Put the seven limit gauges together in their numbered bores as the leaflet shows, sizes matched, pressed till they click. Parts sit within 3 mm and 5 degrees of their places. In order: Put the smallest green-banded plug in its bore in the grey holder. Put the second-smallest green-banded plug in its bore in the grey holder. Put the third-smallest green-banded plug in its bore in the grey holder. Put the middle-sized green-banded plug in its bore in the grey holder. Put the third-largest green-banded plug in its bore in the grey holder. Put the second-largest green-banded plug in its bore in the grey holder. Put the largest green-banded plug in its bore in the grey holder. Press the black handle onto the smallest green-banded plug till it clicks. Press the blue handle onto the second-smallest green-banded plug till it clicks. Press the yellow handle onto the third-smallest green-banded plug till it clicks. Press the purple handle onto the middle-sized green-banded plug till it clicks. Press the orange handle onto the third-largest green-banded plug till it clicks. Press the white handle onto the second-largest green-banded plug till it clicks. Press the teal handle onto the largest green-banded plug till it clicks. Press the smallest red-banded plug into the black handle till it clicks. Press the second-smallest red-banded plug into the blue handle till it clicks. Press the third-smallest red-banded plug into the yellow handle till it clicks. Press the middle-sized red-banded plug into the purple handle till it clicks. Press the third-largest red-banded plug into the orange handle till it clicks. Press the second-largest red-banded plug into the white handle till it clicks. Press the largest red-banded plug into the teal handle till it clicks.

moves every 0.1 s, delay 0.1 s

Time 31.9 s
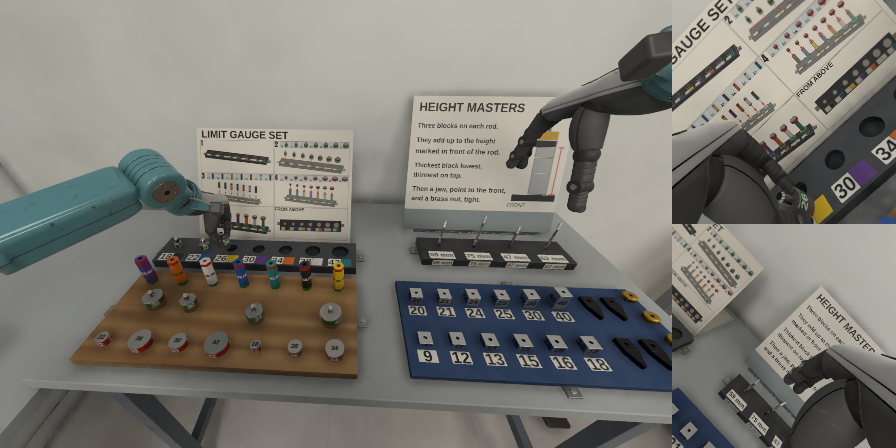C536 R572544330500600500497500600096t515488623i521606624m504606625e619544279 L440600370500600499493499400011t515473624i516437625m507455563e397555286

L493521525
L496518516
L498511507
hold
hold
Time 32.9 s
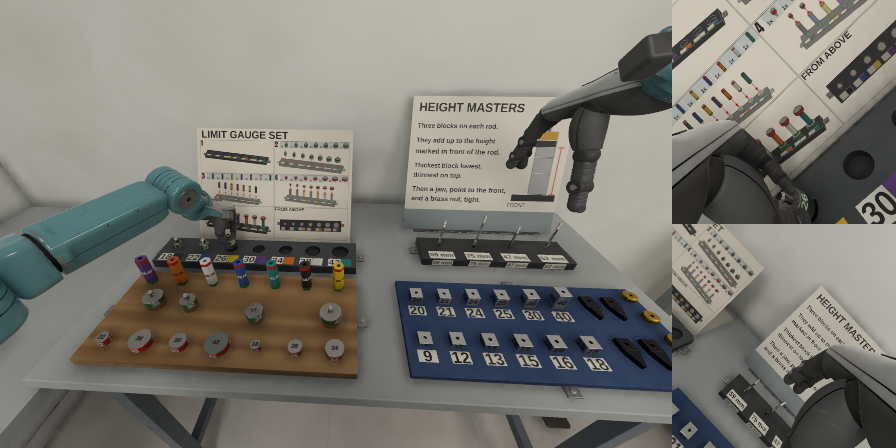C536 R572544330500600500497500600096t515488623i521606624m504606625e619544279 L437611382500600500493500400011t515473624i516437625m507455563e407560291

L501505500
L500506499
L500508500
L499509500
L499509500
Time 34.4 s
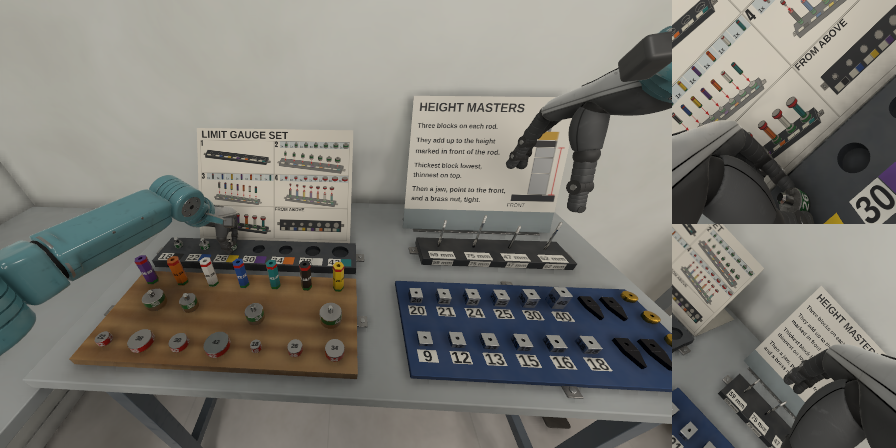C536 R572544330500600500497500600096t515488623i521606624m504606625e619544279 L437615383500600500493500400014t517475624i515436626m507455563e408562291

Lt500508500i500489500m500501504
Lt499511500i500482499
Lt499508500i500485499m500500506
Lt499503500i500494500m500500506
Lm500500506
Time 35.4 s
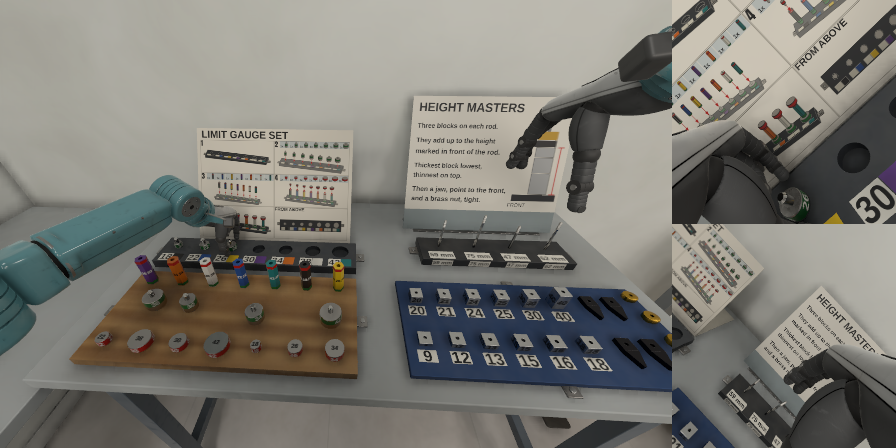C536 R572544330500600500497500600096t515488623i521606624m504606625e619544279 L437615383500600500493500400031t516485624i515421626m507457574e408562291

L500480496500499500500
L499473489500497500500e486485494
L496469478500496500500
L494467466500496500500
L493472456499495500500
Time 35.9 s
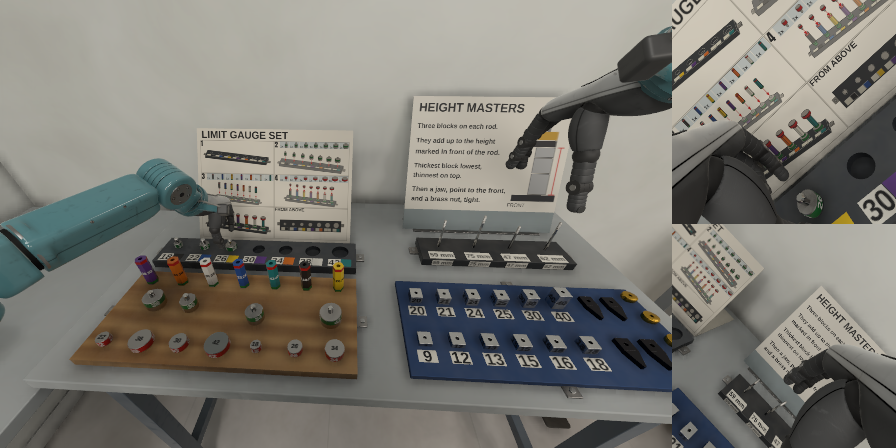C536 R572544330500600500497500600096t515488623i521606624m504606625e619544278 L437604378500600501497501400031t516485624i515421625m507457574e402556289

L492482450499495500500
L491492446499496500500
L491498445499496500500e469496466
L492505449499495500500e474498468
L494514458499495500500e481502474
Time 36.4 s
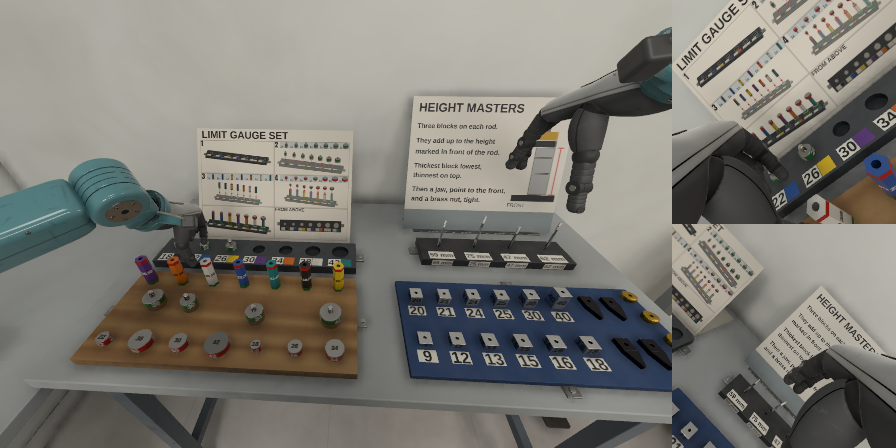C536 R572544330500600500497500600096t515488623i521606624m504606625e620544278 L432596352500600501505501400031t516485624i515421625m507457574e384553273

L495521470498496500500
L497523481
L498517489499499499500
hold
L500502499
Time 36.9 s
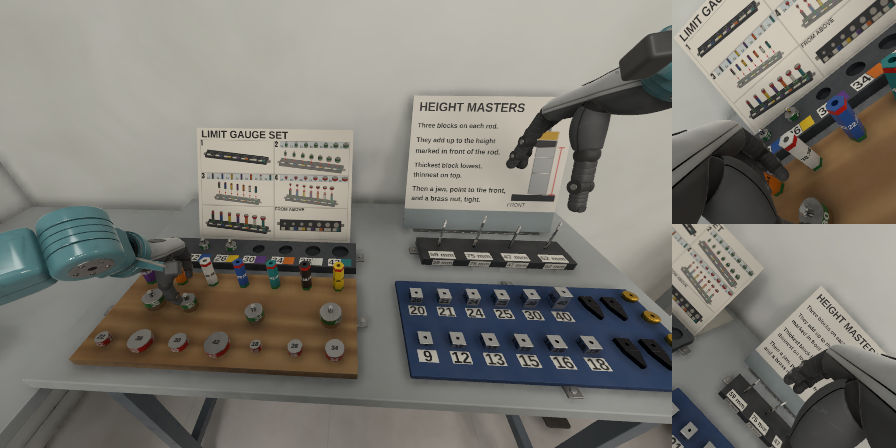C536 R572544330500600500497500600096t515488623i521606624m504606625e619544279 L430604338500600500511500401031t516485624i515421625m507457574e377555264

hold
hold
L500508500t500497500i500503500
L500516500t500495500i500505500
L500519500i500505500
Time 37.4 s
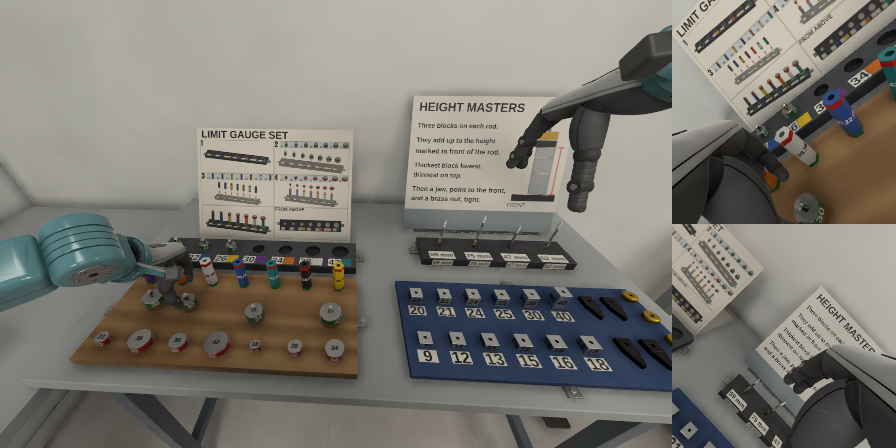C536 R572544330500600500497500600096t515488623i521606624m504606625e619544279 L430607338500600500511500401029t516484624i515422625m507457574e377556264

L500516500t499496500i500505500
L500510501t499496500i500505500
L500506500i500505500
Lt500496500i500505500
L500501500t500496500i500505500
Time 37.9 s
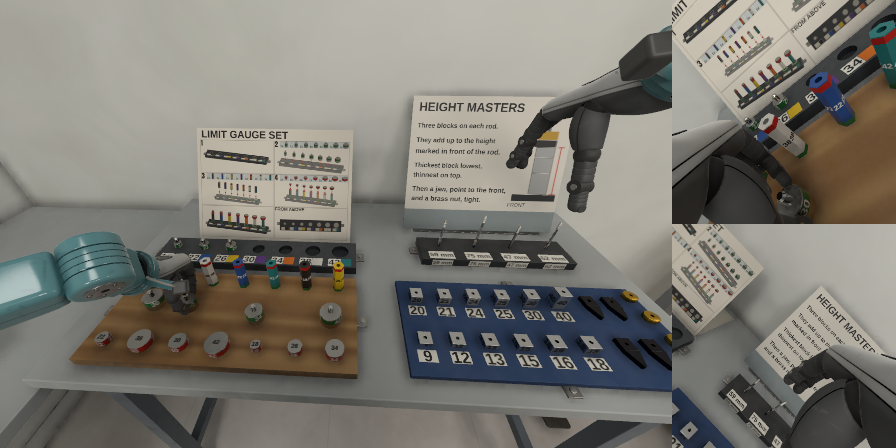C536 R572544330500600500497500600096t515488623i521606624m504606625e619544279 L430613338500600500511500401019t515478624i515430626m507457574e378558264

Lt500496500i500505500
Lt500496500i500503500
Lt500499500
Lt500495499i500507498
Lt501490498i502512497m500500497
L500499500t501487497i502514496
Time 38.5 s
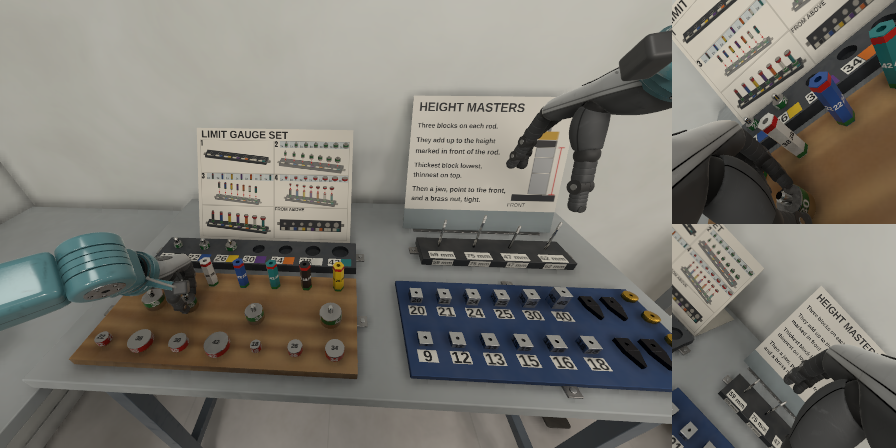C536 R572544330500600500497500600096t515488623i521606624m504606625e619544279 L430613338500600500511500401015t515475625i515433626m507457574e378559264

L501493501m500500497
L502485502t501486496i501514496m500500497
L503475505500502500500m500500497
L505467509500503500500m500500497
L509460516500503500500m500500497e508485515
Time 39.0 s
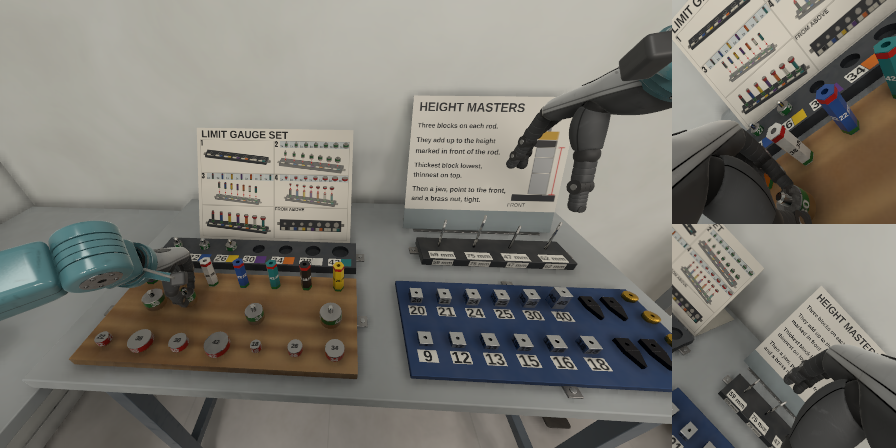C536 R572544330500600500497500600096t515488623i521606624m504606625e619544279 L430607339500600500510500400013t515474624i515435625m507457569e378557264

L513460523500504500500e513484522
L519472533500504501500m500500497e521489530
L524489542500504500500e529497535
L526503545500504500500e533501535
L525513544501504500500m500499498
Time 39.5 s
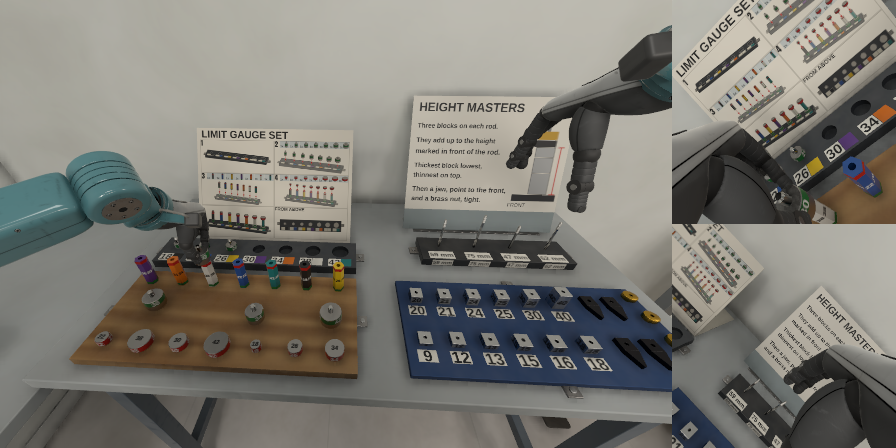C536 R572544330500600500497500600096t515488623i521606624m504606625e620544278 L439592353500600499503499400013t515474624i515435625m507457565e387552277

L523521542501503500500
L522526540501503500500
L520526536501504500500
L518524531501504500500
L513521523
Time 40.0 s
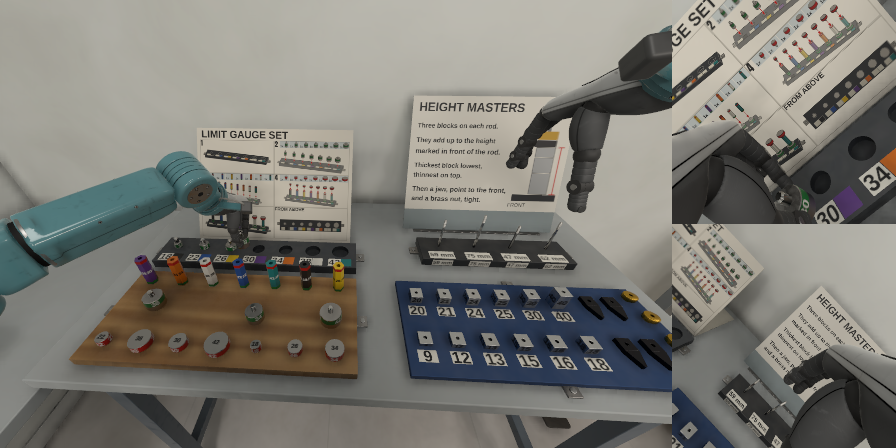C536 R572544330500600500497500600096t515488623i521606624m504606625e619544278 L451602374500600499496499400013t515474624i515435625m507456563e406556291

L508518514501501500500
L503511507
hold
L500501500
hold
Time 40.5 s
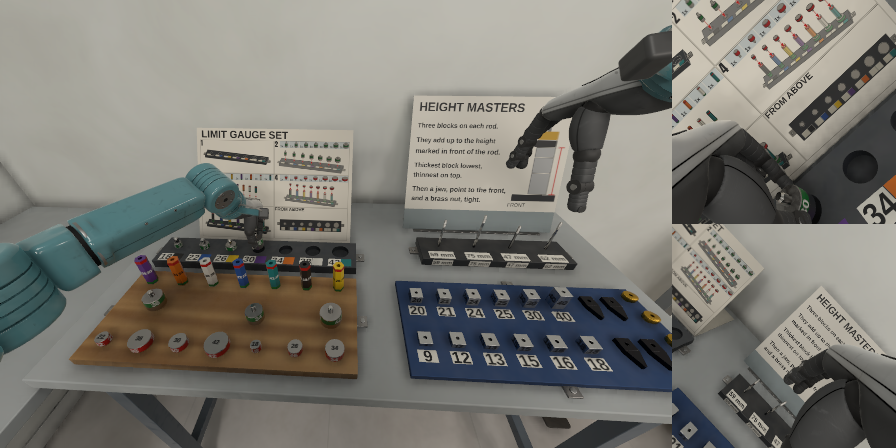C536 R572544330500600500497500600096t515488623i521606624m504606625e619544279 L455609381500600499494499400013t515474624i515435625m507456563e415559295

hold
hold
L500502500
L500505501
L500507501
L500506500
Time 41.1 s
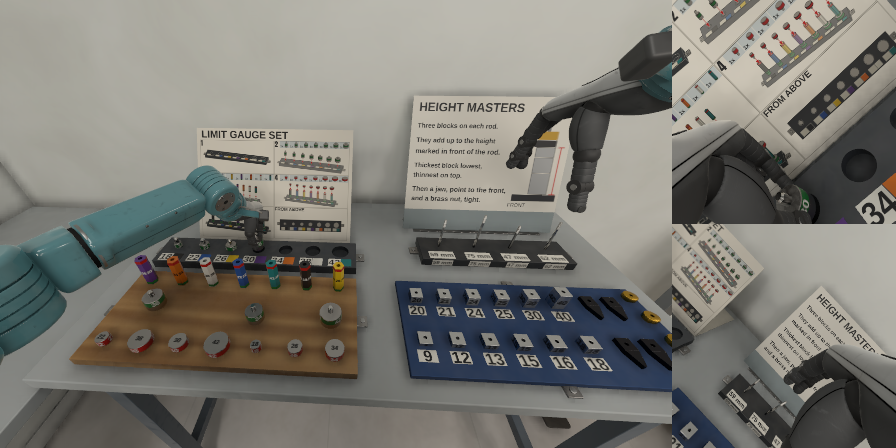C536 R572544330500600500497500600096t515488623i521606624m504606625e619544279 L455611381500600500494500400013t515474624i515435625m507456563e415560295

L500505500
L500505500
L500505500
L500504500
L500503500
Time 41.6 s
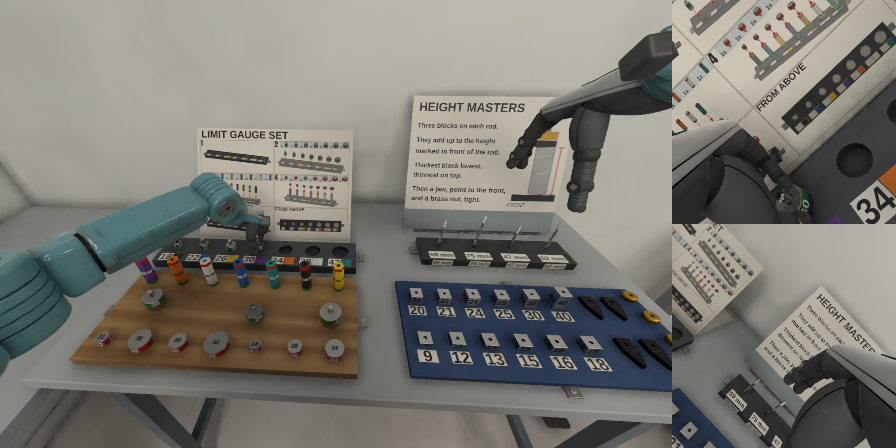C536 R572544330500600500497500600096t515488623i521606624m504606625e619544278 L455614381500600500494500400013t515474624i515435625m507456563e415561294

Lt500487497m500499500
hold
hold
Lt500493498i501507498
Lt501500500i500499500m500501500
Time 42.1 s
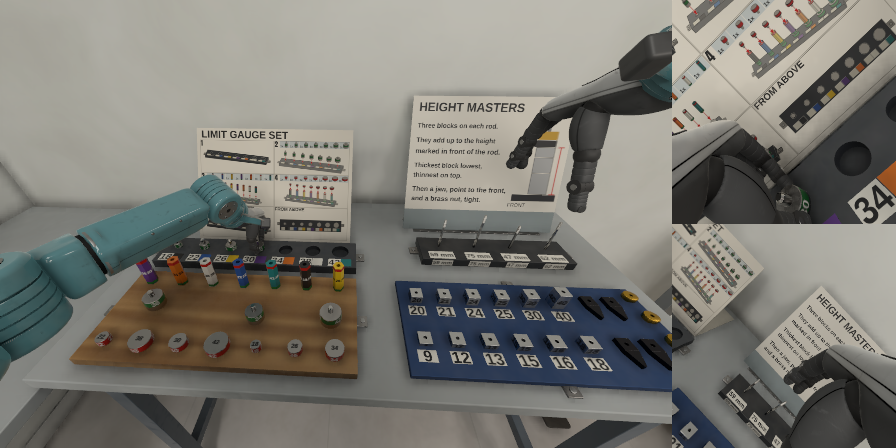C536 R572544330500600500497500600096t515488623i521606624m504606625e619544279 L455615381500600500494500400014t515474624i515435625m507455563e415562294

Lt500501500
Lt500501500i500498500
Lt500502500i500498500
Lt500502500i500497500
Lt500509500i500491500m500501504
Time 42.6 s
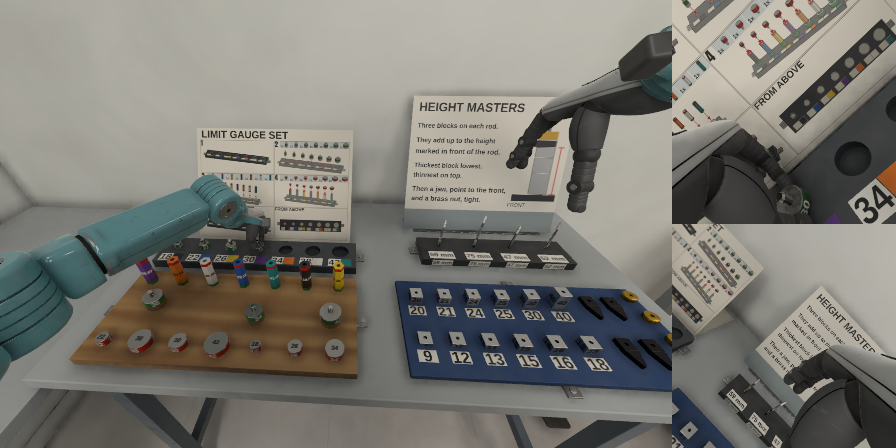C536 R572544330500600500497500600096t515488623i521606624m504606625e619544279 L455615381500600500494500400018t515477624i515432625m507456563e415562295

Lt500512500i500487500m500501507
Lt500509500i500490500m499500509
Lm499500506
Lm500500504
Lm500500503
